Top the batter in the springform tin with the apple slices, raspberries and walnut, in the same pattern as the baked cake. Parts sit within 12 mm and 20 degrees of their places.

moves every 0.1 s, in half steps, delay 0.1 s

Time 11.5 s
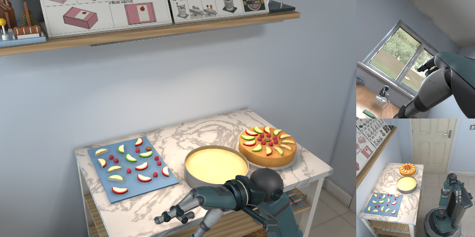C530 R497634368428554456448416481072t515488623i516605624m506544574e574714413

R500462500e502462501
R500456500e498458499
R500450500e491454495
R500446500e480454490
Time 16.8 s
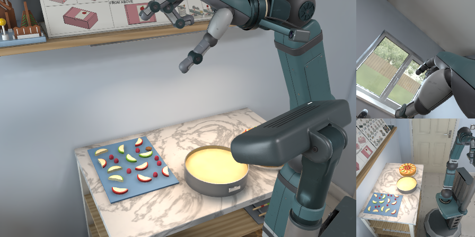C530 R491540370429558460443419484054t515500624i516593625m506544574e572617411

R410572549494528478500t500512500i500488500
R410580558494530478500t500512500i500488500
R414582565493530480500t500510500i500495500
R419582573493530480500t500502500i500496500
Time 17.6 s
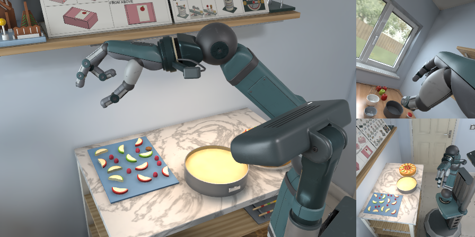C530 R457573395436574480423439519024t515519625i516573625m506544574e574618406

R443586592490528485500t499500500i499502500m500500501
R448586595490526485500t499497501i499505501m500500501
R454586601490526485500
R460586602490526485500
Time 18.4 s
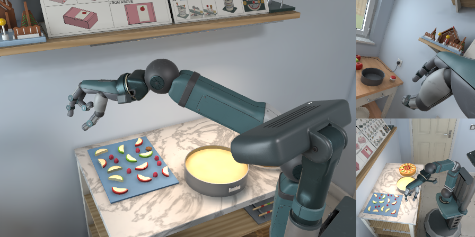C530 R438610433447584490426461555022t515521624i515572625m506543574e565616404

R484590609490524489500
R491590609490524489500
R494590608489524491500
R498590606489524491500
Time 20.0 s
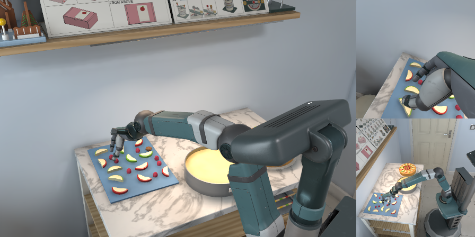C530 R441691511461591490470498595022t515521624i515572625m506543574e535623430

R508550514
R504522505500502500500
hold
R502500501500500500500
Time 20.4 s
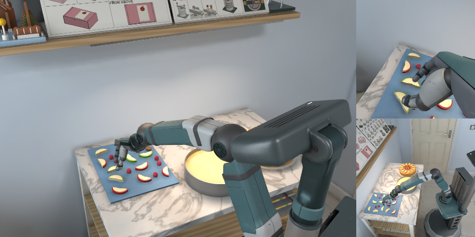C530 R443703515461591490473499596022t515521624i515572625m506543574e532626434

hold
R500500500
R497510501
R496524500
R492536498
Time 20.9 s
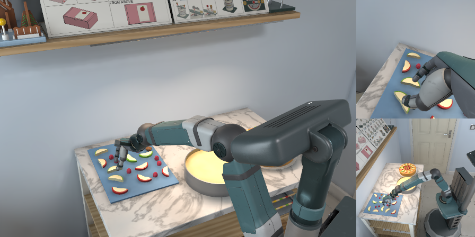C530 R443704515461591490473499596022t515521624i515572625m506543574e532626434

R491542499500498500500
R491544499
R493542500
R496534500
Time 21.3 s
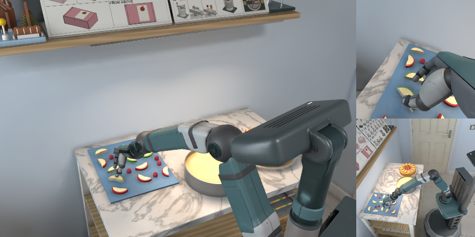C530 R441712515461591489472499596022t515521624i515572625m506543574e529628437

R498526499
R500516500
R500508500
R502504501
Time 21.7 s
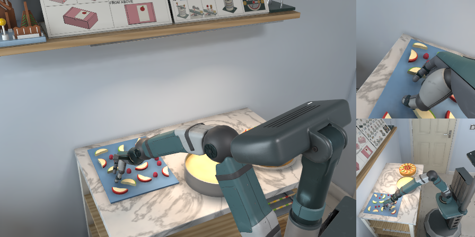C530 R440718515461591489472499596022t515521624i515572625m506543574e527629438

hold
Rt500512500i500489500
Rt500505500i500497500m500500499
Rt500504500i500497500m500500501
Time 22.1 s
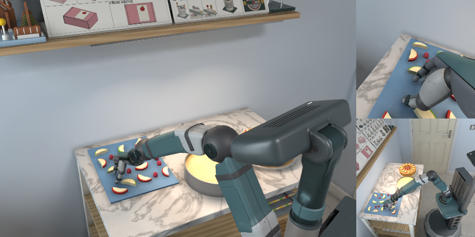C530 R441719515461591489472499596018t515524625i515570625m506543574e527630438

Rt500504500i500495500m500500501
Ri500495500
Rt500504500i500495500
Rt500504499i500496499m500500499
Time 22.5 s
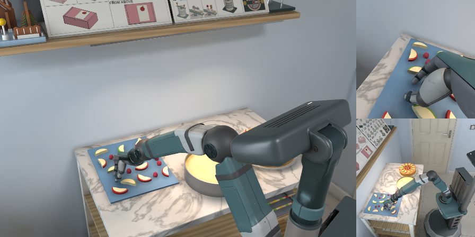C530 R441719515461591489472499596008t515530625i515563626m506543575e527630438

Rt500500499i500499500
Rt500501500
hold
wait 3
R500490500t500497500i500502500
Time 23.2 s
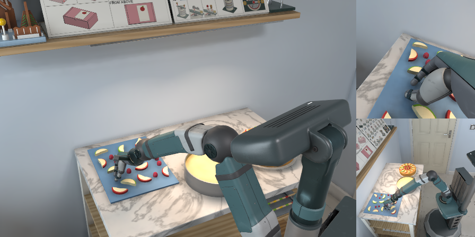C530 R441719515461591489472499596004t515533624i516561625m506543574e527630438

R504478498t500494500i500506500
R522464494500502500500t500489500i500511500
R544458489500504500500
R561464483500506500500t500494500
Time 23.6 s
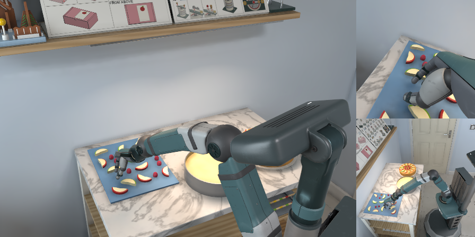C530 R444713514461591490473499596016t515525624i516569625m506543574e529628437

R570474481500508500500
R558486485
R538494490498504499500
R518500497
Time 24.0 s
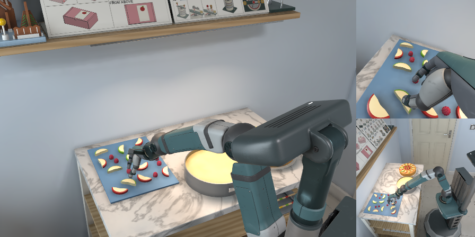C530 R456708511460591492477498597021t515522624i516572625m506543574e538622429

hold
hold
R500500500
R500502500
R494512499500498500500
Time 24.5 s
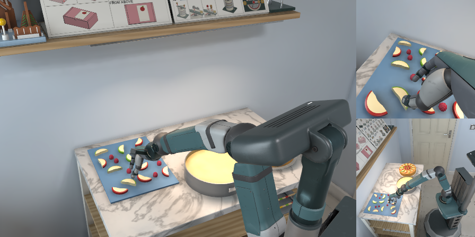C530 R457709510460591492478499597021t515522624i516572625m506543574e539622428

R486524496
R481532496500496500500
R481534496
R488530497
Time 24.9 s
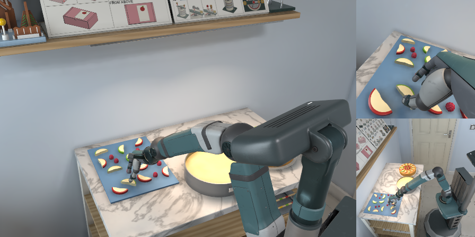C530 R455714510461591491476499597021t515522624i516572625m506543574e537623430

R496526500
R500518500
R500510500
hold
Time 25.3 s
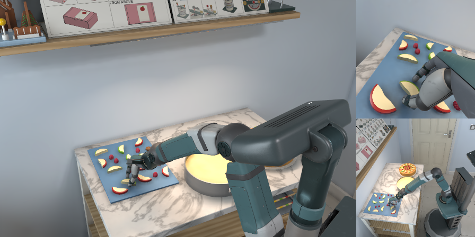C530 R453718509460591491476499597021t515522624i516572625m506543574e535624432

hold
Rt500507500i499494500
Rt500502500i499497500
R500502500t500505499i500496499m500500498
Rt500505500i500494500m500500501
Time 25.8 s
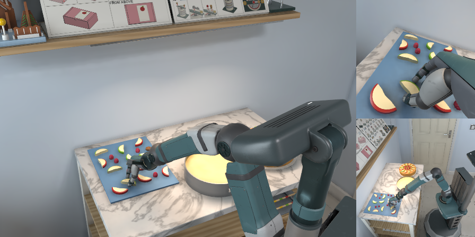C530 R453719509460591491476499597016t515525624i515569626m506543574e535624432

Rt500504500i500495500
Rt500500501i500501500
Rt501502499i501497499m500500499
Rm500500497
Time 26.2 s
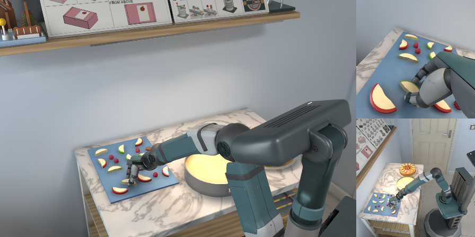C530 R453719509460591491476499597013t515527625i515567626m506543574e534624433

Rt500504499i500495499
Rm500500497
Rm500500497
hold
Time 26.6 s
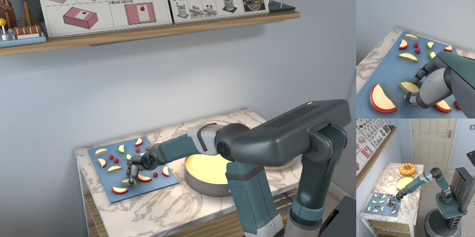C530 R453719509460591491476499597011t515528624i515565625m507543571e534624433

Rm500500498
R500498500
R503486499
R507472500
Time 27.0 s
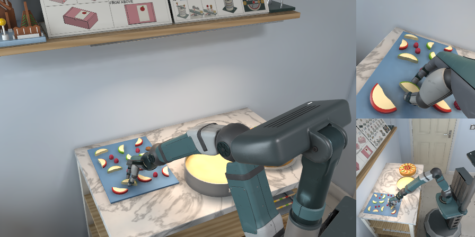C530 R453719509460591491476499597011t515528624i515565625m507543568e534624433

R526454499499504502500
R549444499496512502500
R580446499492518502500
R603456499490524501500
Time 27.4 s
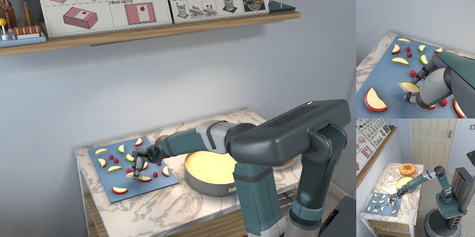C530 R461709509459591492481501598011t515528624i515565625m507543568e540621428

R615468499489530503500
R620476497489532503500
R622482498489532503500
R624484499491534504500
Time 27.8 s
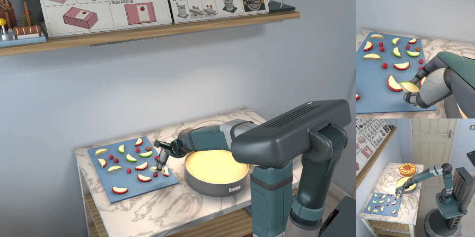C530 R484702508455589494502508600011t515528624i515565625m507543568e552617417

R624488499491536504500
R624490499491538504500
R627492499491540504500
R627492499491540504500
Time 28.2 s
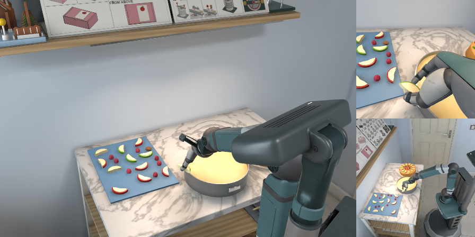C530 R508700508450587500527515595011t515528624i515565625m507543568e559616405

R627494499491542504500
R624496499491542504500
R618498498492540505500
R606500498494536506500
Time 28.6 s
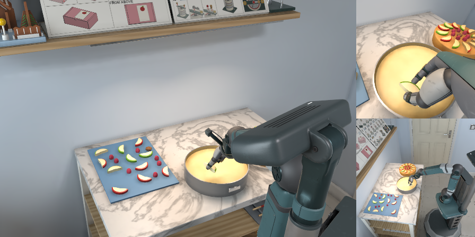C530 R533698507448585510553523582011t515528624i515565625m507543568e561617396

R583504498495528504500
R556504501497518501500
R530504501498508499500
R513502501
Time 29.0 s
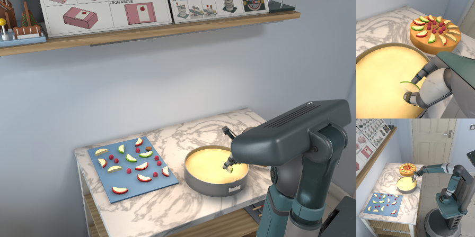C530 R546699507448584517566526571011t515528624i515565625m507543568e559617393

hold
hold
hold
hold
R500516500
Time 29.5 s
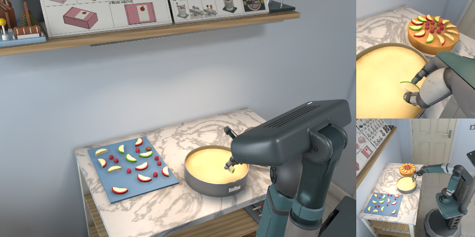C530 R547699507449584517566526571011t515528624i515565625m507543568e559617393

R500534500
R499542502
R500538500
R500528500
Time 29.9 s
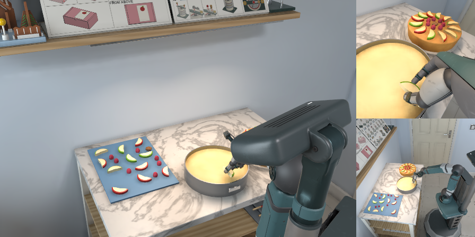C530 R547704507449584517566526571011t515528624i515565625m507543568e559617396

R500516500
R500506500
R500502500t500502500i500498500
R499500497t500501500i500499500
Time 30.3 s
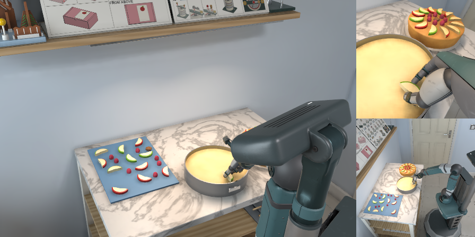C530 R547708507449584517566526571011t515528624i515565625m507543568e559617398

Rt500499500i500501500
R498498496500500500500t500497500i500503500
R495498497t500497500
Rm500500501
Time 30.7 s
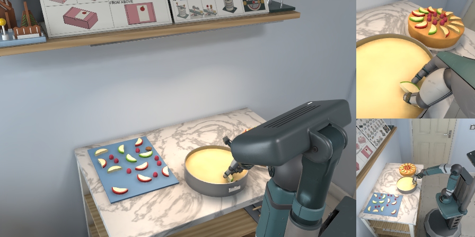C530 R547708507449584517566526571013t515527624i515566625m507543568e559617397

Rt500498500i500502500m500500502
Rm500501503
Rm500501503
R500498500m500500502
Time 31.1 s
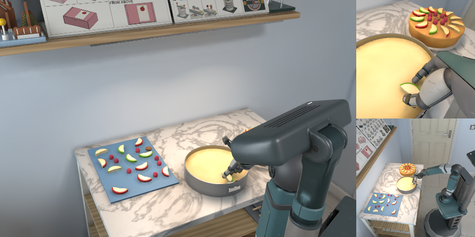C530 R547708507448584517566526571017t515524624i515569625m507544570e559617397

R500486500500498500500m499500502
R493472503501496498500t501497500i500503500
R473460514501482494500m500500502
R448456529503468488500
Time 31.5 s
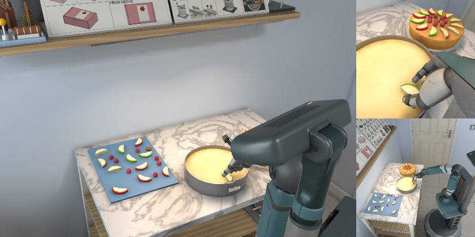C530 R546705507449584516565526572019t515523624i515570625m506544573e559617396

R421466543504452481500t500499500
R402478551508444479500
R391490554509440477500
R388496554512440477500
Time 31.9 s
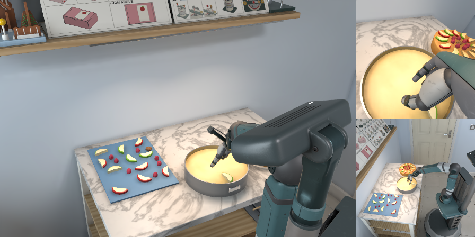C530 R532698514456590504542517589022t515521624i515573625m507544574e559616403

R386502555512440477500
R384504554514442476500
R385506552516444477500
R383508551516444477500
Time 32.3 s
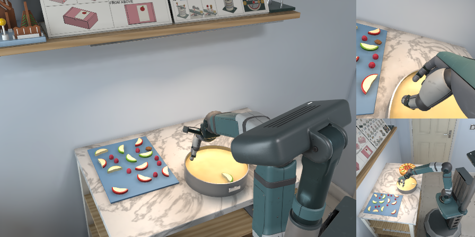C530 R511699526474596496503505600022t515521624i515573625m507544574e554618420

R383510551516446477500
R383512551518446478500
R383514551521448477500
R383514551521448477500
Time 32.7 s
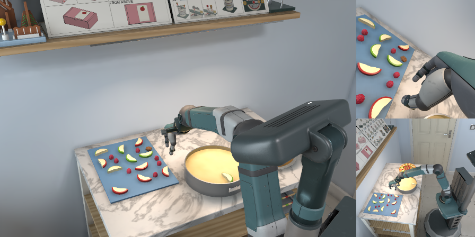C530 R488700537492600500464497593022t515521624i515573625m507544574e544623436

R385516552521450477500
R386516551521452477500
R386518551522452478500
R386520551524452479500
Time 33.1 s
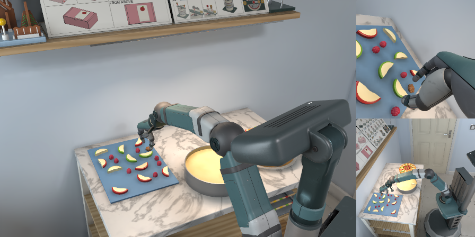C530 R465703549507599514432495573022t515521624i515573625m507544574e531634450

R393520546523456481500
R404520543520462482500
R430518531514472488500
R456514518511484493500
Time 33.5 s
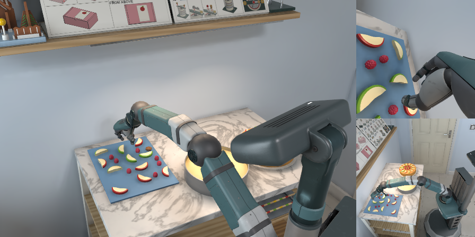C530 R444707560515594532412498548022t515521624i515573625m507544574e517653462

R481504508507492497500
R493502503
hold
hold
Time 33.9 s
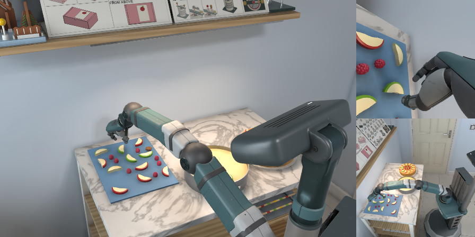C530 R438709562516591537408499540022t515521624i515573625m507544574e513661465

R500516500
R501534503
R501544503
R501540503
